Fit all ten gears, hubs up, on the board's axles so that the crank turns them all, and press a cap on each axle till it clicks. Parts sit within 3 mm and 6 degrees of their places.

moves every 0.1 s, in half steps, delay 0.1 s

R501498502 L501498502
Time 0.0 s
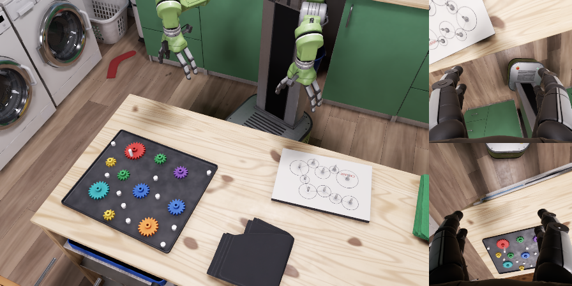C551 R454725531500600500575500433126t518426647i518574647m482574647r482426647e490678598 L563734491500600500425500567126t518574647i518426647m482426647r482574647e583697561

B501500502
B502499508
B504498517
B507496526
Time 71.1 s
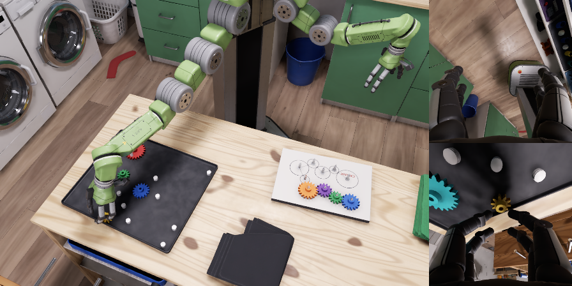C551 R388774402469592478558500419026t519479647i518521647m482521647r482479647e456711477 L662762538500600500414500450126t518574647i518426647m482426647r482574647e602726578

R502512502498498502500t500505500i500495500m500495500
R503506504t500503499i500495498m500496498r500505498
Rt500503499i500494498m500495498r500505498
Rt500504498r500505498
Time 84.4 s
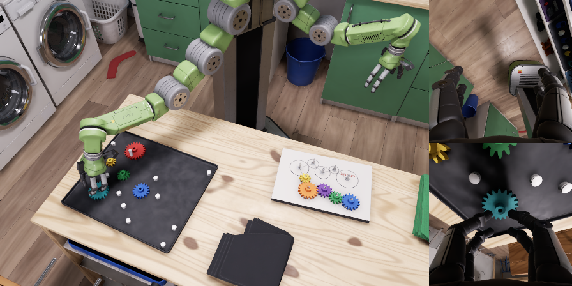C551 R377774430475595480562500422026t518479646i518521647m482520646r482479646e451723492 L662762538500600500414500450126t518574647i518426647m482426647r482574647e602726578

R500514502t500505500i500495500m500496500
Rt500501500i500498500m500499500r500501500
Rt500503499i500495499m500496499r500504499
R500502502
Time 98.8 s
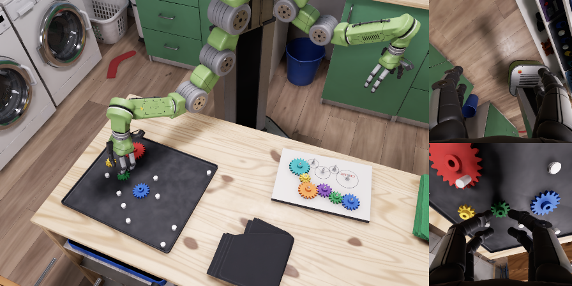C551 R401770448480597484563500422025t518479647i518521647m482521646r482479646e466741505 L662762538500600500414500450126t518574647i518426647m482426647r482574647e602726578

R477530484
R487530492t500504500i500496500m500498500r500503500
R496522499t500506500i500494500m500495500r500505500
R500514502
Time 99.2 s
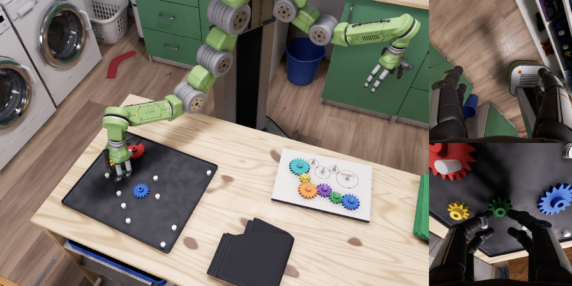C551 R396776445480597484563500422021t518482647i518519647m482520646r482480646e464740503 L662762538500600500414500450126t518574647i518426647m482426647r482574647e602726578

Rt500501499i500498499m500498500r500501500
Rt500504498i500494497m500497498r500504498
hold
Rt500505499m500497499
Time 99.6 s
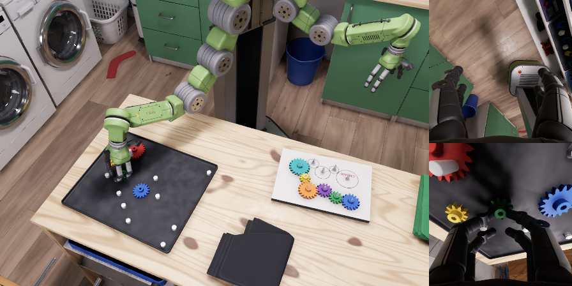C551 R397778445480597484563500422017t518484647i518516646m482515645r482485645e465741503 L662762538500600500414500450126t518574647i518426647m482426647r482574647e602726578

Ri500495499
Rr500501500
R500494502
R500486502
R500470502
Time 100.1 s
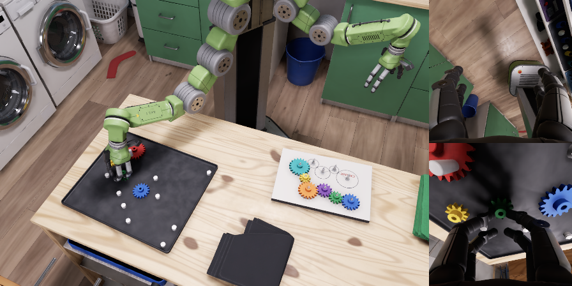C551 R397778445480597484563500422016t518484647i518517647m482513645r482487645e465741503 L662762538500600500414500450126t518574647i518426647m482426647r482574647e602726578

R502454502
R512438502500498500500
R525428502500494500500
R547436502500490498500
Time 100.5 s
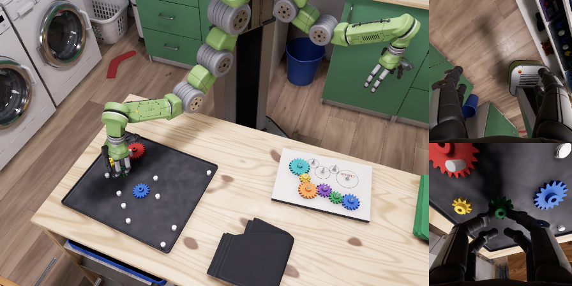C551 R397769445479596484563500422016t518485647i518517647m482513645r482487645e464739502 L662762538500600500414500450126t518574647i518426647m482426647r482574647e602726578

R567454501500486498500
R583474500500484500500
R589486501502482500500
R590494503502482498500
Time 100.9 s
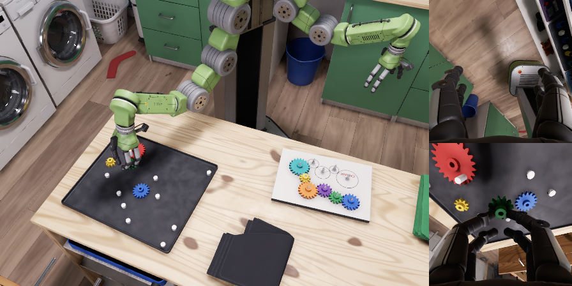C551 R410759445481596481570500428016t518485647i518517647m482513645r482487645e469739503 L662762538500600500414500450126t518574647i518426647m482426647r482574647e602726578

R587498502502480498500
R587500502500480498500
R590502503500482498500
R590502503502482498500
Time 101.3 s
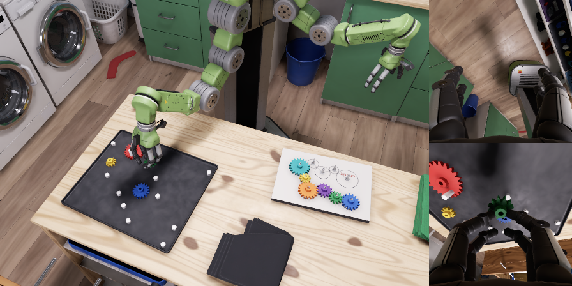C551 R428758445483596479579500438016t518485647i518517647m482513645r482487645e478742507 L662762538500600500414500450126t518574647i518426647m482426647r482574647e602726578

R589500501502482500500
R589500501502480498500
R589500501500480498500
R587500500500482498500
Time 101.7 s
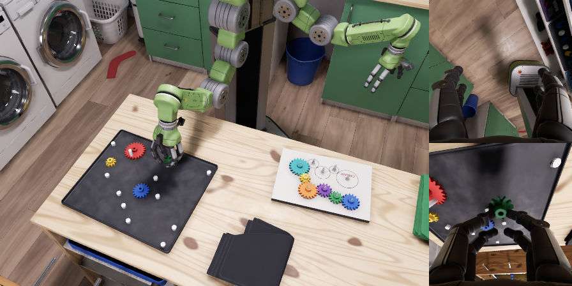C551 R446759445486596478586501449016t518485647i518517647m482513645r482487645e488743512 L662762538500600500414500450126t518574647i518426647m482426647r482574647e602726578

R587500498500482498500
R586500496502482498500
R588500492502480500500
R587500490500480500500
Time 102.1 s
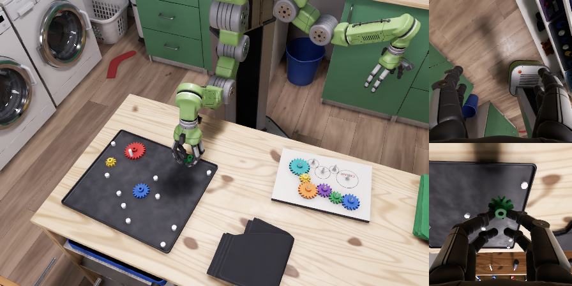C551 R464759444489597476592500460016t518485647i518517647m482513645r482487645e495744516 L662762538500600500414500450126t518574647i518426647m482426647r482574647e602726578

R587498490500482498500
R586500490500482498500
R586500490500482498500
R586500492500482498500
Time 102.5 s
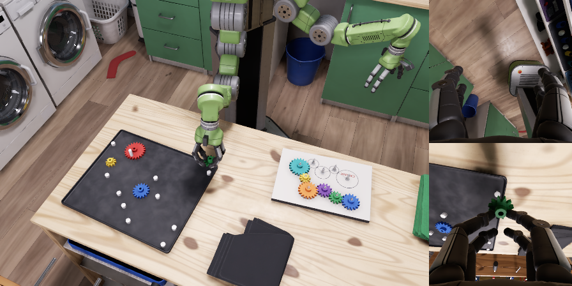C551 R483759442492597475596501473016t518485647i518517647m482513645r482487645e500743518 L662762538500600500414500450126t518574647i518426647m482426647r482574647e602726578

R586498494500482498500
R587498498500482498500
R587498500500484498500
R586498504500484498500
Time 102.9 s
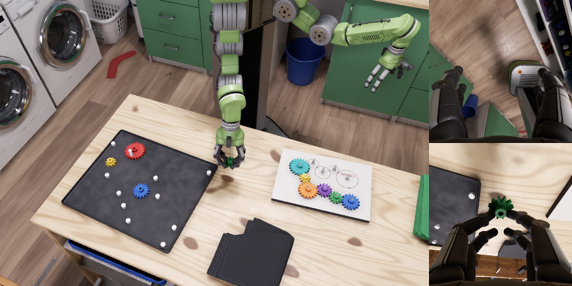C551 R501759440495597475599501485016t518485647i518517647m482513645r482487645e504743518 L662762538500600500414500450126t518574647i518426647m482426647r482574647e602726578

R584498508500482498500
R585500512500482498500
R585500514500482498500
R586498516500482498500
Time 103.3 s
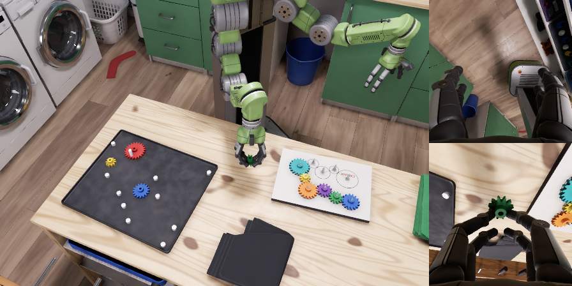C551 R519759441499597474600501497016t518485647i518517647m482513645r482487645e508743518 L662762538500600500414500450126t518574647i518426647m482426647r482574647e602726578

R584498517500482498500
R586498516500482500500
R586498516500482500500
R585498512500482498500
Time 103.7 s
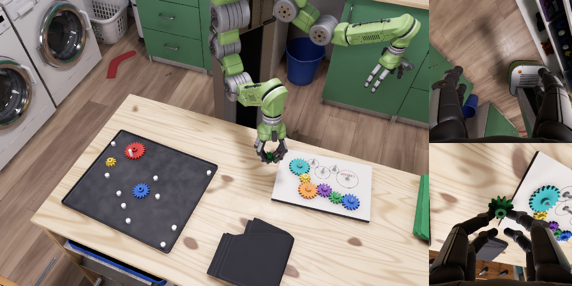C551 R537759444502597474600501510016t518485647i518517647m482513645r482487645e512743518 L662762538500600500414500450126t518574647i518426647m482426647r482574647e602726578

R585500510502480498500
R584498508502480498500
R586498508500482498500
R586502506500482498500
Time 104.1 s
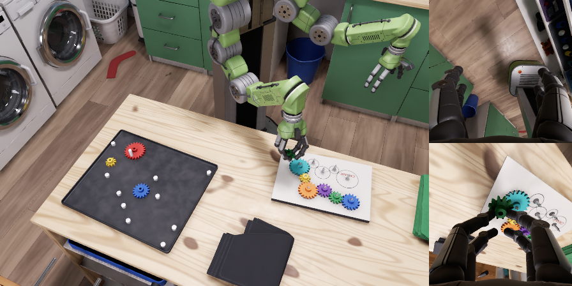C551 R555759446505597475597501523016t518485647i518517647m482513645r482487645e518742515 L662762538500600500414500450126t518574647i518426647m482426647r482574647e602726578

R584504504500482498500
R574510504500484498500
R561514504500486498500
R539516504500490498500
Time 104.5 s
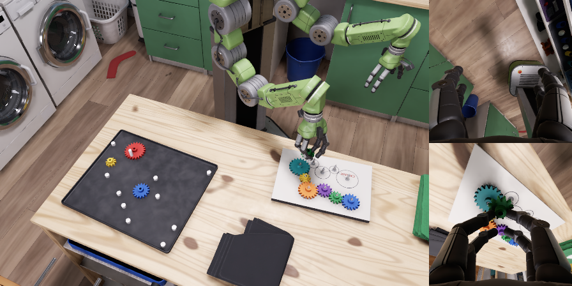C551 R573760447508597476594501534016t518485647i518517647m482513645r482487645e526743511 L662762538500600500414500450126t518574647i518426647m482426647r482574647e602726578

R518514501
R504508501
hold
hold
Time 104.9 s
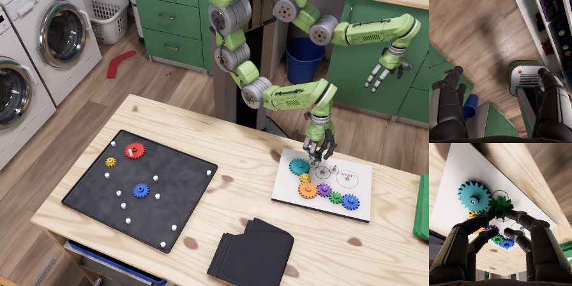C551 R579763447510597477592500538016t518485647i518517647m482513645r482487645e529744510 L662762538500600500414500450126t518574647i518426647m482426647r482574647e602726578

hold
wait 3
R496500499
Re483466517
hold
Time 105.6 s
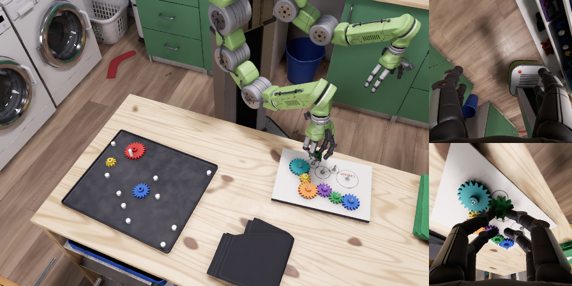C551 R578763447510597476592500539016t518485647i518517647m482513645r482487645e529744510 L662762538500600500414500450126t518574647i518426647m482426647r482574647e602726578

hold
R496498501500502500500
R496498501500504500500
R496498499500510500500
R496500499500514500500
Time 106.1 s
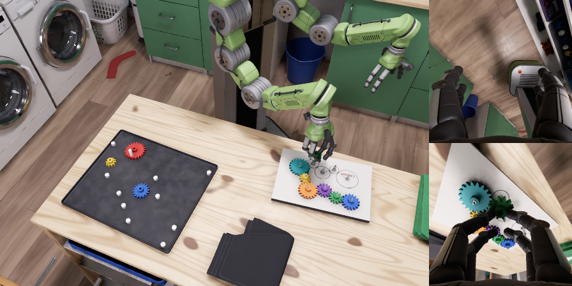C551 R578763447510597476593500537016t518485647i518517647m482513645r482487645e529744510 L662762538500600500414500450126t518574647i518426647m482426647r482574647e602726578

R495500497500514500500e502496502
R496500499500512500500
R498502498500508500500
R498506500500506500500
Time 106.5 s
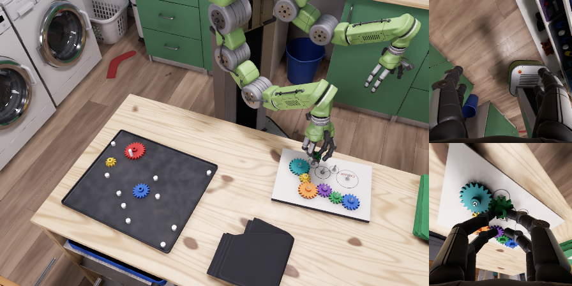C551 R577764446507597476596500529016t518485647i518517647m482513645r482487645e529744510 L662762538500600500414500450126t518574647i518426647m482426647r482574647e602726578

R498510500
R498516502
R498520502
R498522500
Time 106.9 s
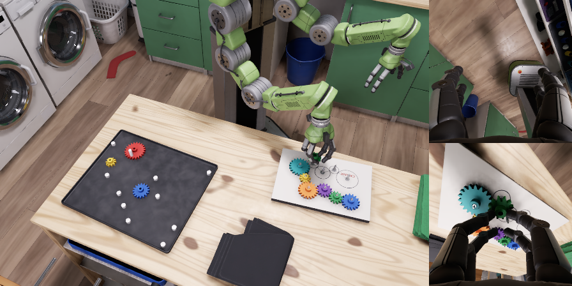C551 R577766446506597476597500526016t518485647i518517647m482513645r482487645e529745510 L662762538500600500414500450126t518574647i518426647m482426647r482574647e602726578

R498522500
R496526501
R498522500
R496520503
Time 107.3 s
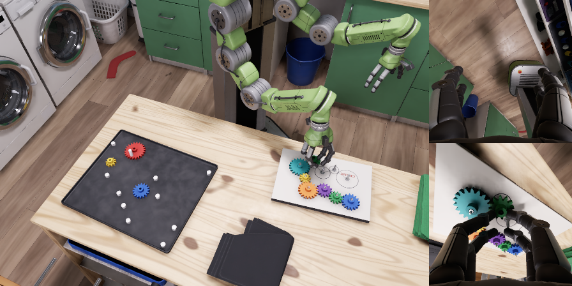C551 R578771446507597476597500526015t518486647i518517647m482513645r482487645e528747511 L662762538500600500414500450126t518574647i518426647m482426647r482574647e602726578

R496512503
hold
hold
R498500500i500495499
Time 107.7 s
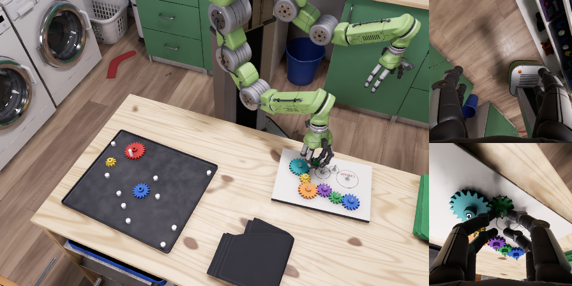C551 R577773446507597475597500526015t518486647i518517647m482512644r482487645e527748512 L662762538500600500414500450126t518574647i518426647m482426647r482574647e602726578

R496496501t500501500i500498500m500500501
Rt500499500i500501500m500501500r500499500
R498492502t500498500m500502500r500498500
R498480502t500497500i500501499m500502500r500497500
R496466501t500497500i500502499m500503500r500497500
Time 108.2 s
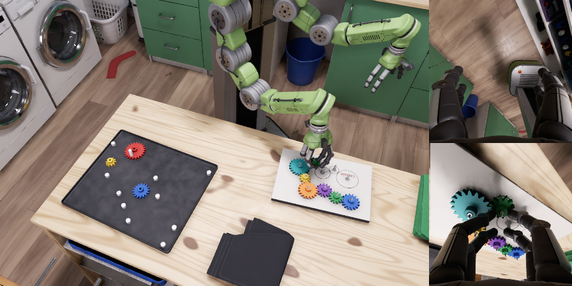C551 R577773446507597476597500526019t518485647i518519647m482513645r482486645e527748512 L662762538500600500414500450126t518574647i518426647m482426647r482574647e602726578

R484446499498502500500t500495500i500503500m500504500r500496500
R465434498500506500500i500502500m500504501r500496501
R432446495500512500500m500504501
R403466490500516500500m500503501r500497501
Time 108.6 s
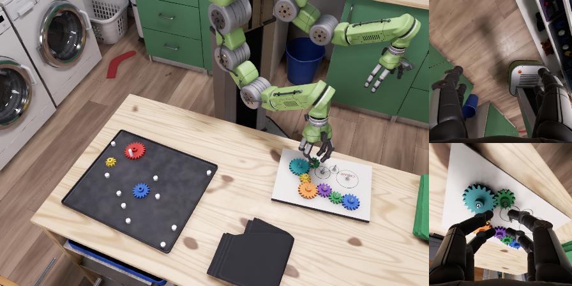C551 R574763445506597475597500524026t518480647i518521647m482517645r482482645e527744510 L662762538500600500414500450126t518574647i518426647m482426647r482574647e602726578

R387484488500520500500m500503501r500498501
R382492487500522502500
R383498489500520502500
R385500489500520502500
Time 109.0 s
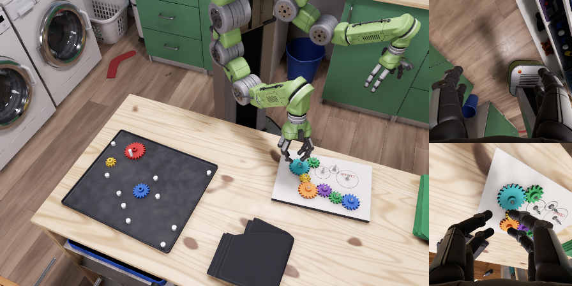C551 R553758443504596474599499512027t518479647i518521647m482520646r482480646e518742513 L662762538500600500414500450126t518574647i518426647m482426647r482574647e602726578

R385502489500522502500
R385500489500522502500
R383500489500520502500
R383500489500520502500
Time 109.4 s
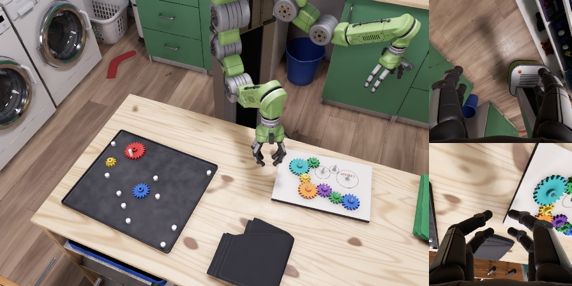C551 R530758441500597474600500497027t518479647i518521647m482521646r482479646e510743516 L662762538500600500414500450126t518574647i518426647m482426647r482574647e602726578

R383500491500522502500
R385498491500522500500
R385498491500520502500
R385500489500520502500
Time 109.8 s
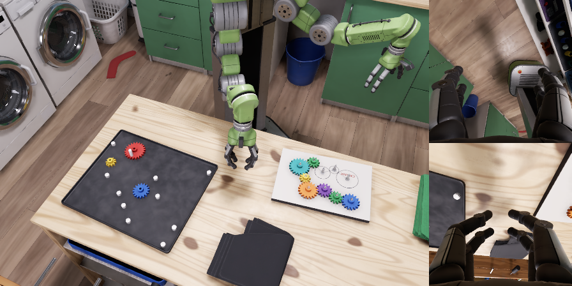C551 R506758438496597475599499483027t518479647i518521647m482521646r482479646e505743517 L662762538500600500414500450126t518574647i518426647m482426647r482574647e602726578

R385500489498520502500
R385500491498522502500
R385498491500522502500
R385498491500520502500
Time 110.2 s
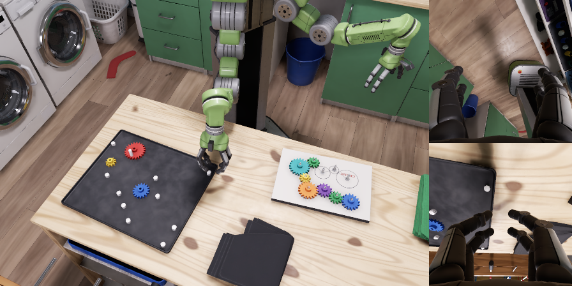C551 R482758436493597475595499469027t518479647i518521647m482521646r482479646e499743513 L662762538500600500414500450126t518574647i518426647m482426647r482574647e602726578

R385498491500520502500
R385498491498520502500
R385498491498520502500
R387498490500520502500
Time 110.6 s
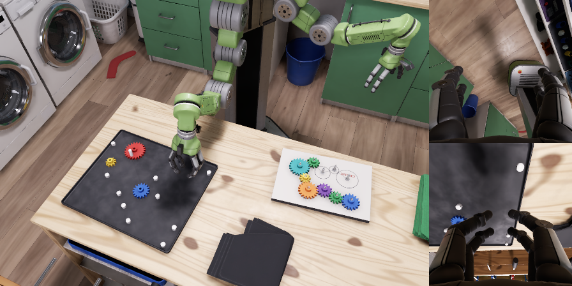C551 R458758434489597477590500456027t518479647i518521647m482521646r482479646e490741506 L662762538500600500414500450126t518574647i518426647m482426647r482574647e602726578

R387500490500522502500
R387504492498522502500
R393514493498520502500
R404524494498518502500
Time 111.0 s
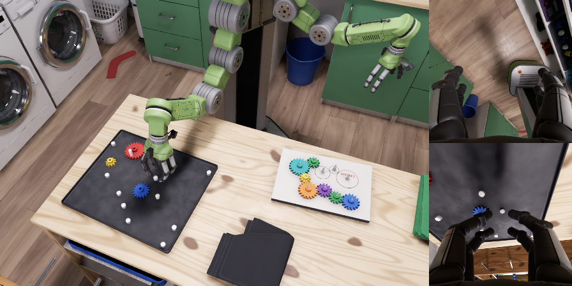C551 R435759431486597480582500443027t518479647i518521647m482521646r482479646e479739499 L662762538500600500414500450126t518574647i518426647m482426647r482574647e602726578

R430534495498512500500
R455540497498508500500
R480536499498504502500
R494524499
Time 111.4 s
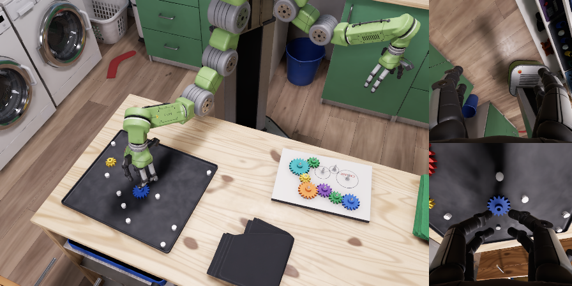C551 R419766430485597481577500436027t518479647i518521647m482521646r482479646e472738497 L662762538500600500414500450126t518574647i518426647m482426647r482574647e602726578

hold
R502502502
hold
hold
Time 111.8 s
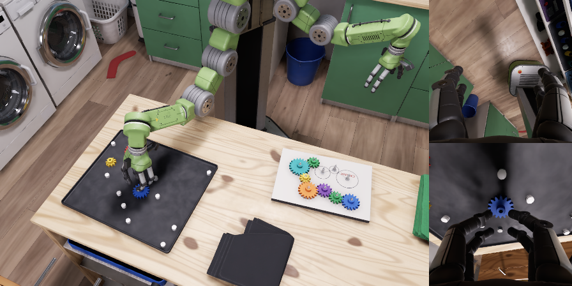C551 R418769430483597481576500435027t518479647i518521647m482521646r482479646e472739498 L662762538500600500414500450126t518574647i518426647m482426647r482574647e602726578

hold
hold
hold
R503498504
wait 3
R492510491
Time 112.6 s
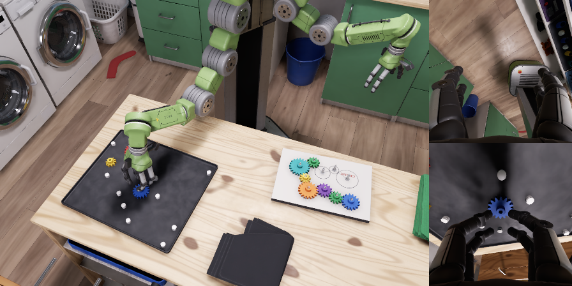C551 R418770430483597480576500435027t518479647i518521647m482521646r482479646e473740498 L662762538500600500414500450126t518574647i518426647m482426647r482574647e602726578

R485524482
R487532484
R493530493t500503500i500497500m500498500r500502500
R498522500t500505500i500495500m500495500r500504500
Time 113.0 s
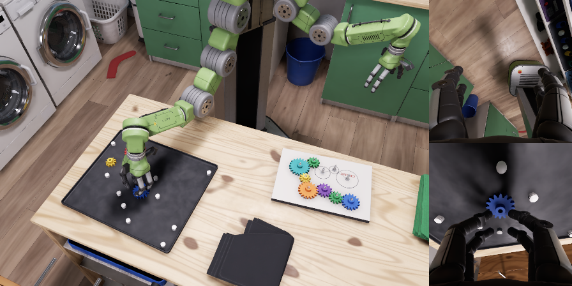C551 R416774427483597481576500435027t518479647i518521647m482521646r482479646e471739496 L662762538500600500414500450126t518574647i518426647m482426647r482574647e602726578

R500514502t500505500i500495500r500504500
Rt500501500i500498500m500499500r500501500
Rt500503498i500495498m500496498r500505498
R500500502
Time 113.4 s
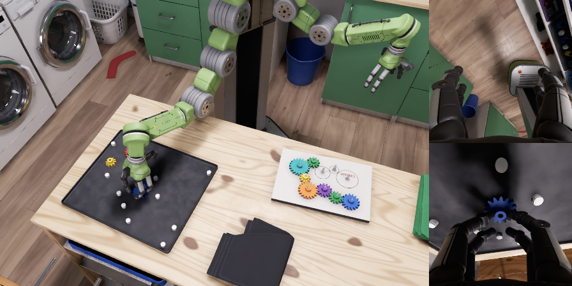C551 R416778427483597480576500435019t518483647i518518647m482517646r482483646e472740497 L662762538500600500414500450126t518574647i518426647m482426647r482574647e602726578

Rt500504499i500495499m500496499r500504499
Ri500497499
R500492502
R500486502t500502500i500497499m500499500r500501500
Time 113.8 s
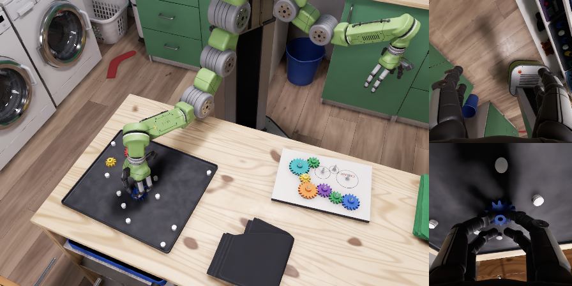C551 R416778427483597480576500435012t518486646i518514646m482513645r482487645e472740497 L662762538500600500414500450126t518574647i518426647m482426647r482574647e602726578

R500470502m500499500
R503456504t500501500m500499500r500501500
R511438502500498500500t500502501i500499502m500499502r500501502
R523432502500496500500t500503501m500499502
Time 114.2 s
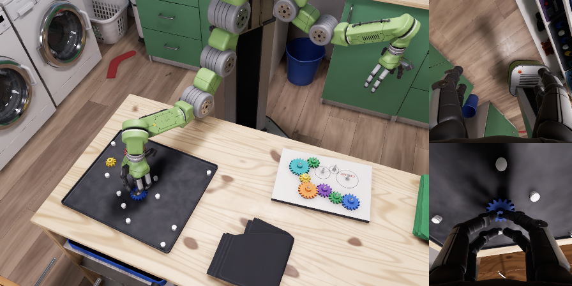C551 R416773427483597480576500435008t518488646i518511645m482512645r482488645e471739496 L662762538500600500414500450126t518574647i518426647m482426647r482574647e602726578

R519450503t500503501i500498501m500497501r500502501
R511480502t500505500i500496500m500495500r500505500
Rt500505500i500495500m500495500r500505500
Rt500504500i500496500m500495500r500505500
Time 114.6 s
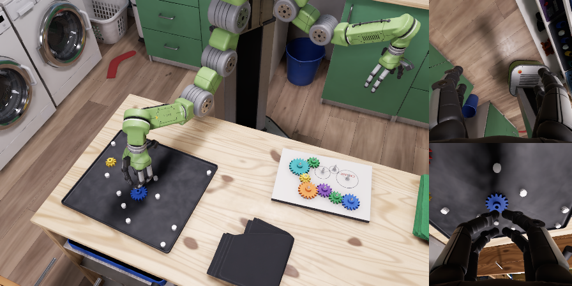C551 R419763427483596480577500437002t518492647i518510646m482509647r482490647e471736495 L662762538500600500414500450126t518574647i518426647m482426647r482574647e602726578

Rt500501499i500499499m500498499r500502499
Rt500502499i500498499m500497499r500502499
R501496504500504500500t500497499i500502499m500503499r500497499
R499498504500508500500t500489500i500509500m500510500r500490500
